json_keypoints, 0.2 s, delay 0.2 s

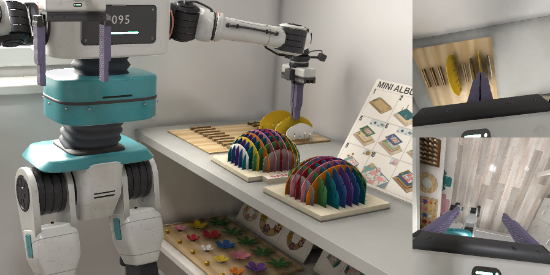R 329 -200 325, 0 0 -100, 0 -100 0, 128. L -23 743 88, 1 1 -100, 100 -10 0, 1. Base. Camera 1662 -773 573, -80 55 -25, 56 83 4
{"right": {"points": [328.9, -200.8, 445.2, 329.0, -126.3, 325.5, 328.9, -274.3, 325.0]}, "left": {"points": [-23.9, 742.3, 207.6, -12.6, 741.9, 87.6, -33.9, 744.0, 87.5]}, "base": [0.0, 0.0, 0.000]}

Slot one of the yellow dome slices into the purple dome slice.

{"left": {"points": [-24.1, 741.5, 284.0, -13.6, 741.2, 164.0, -33.5, 743.1, 163.9]}}
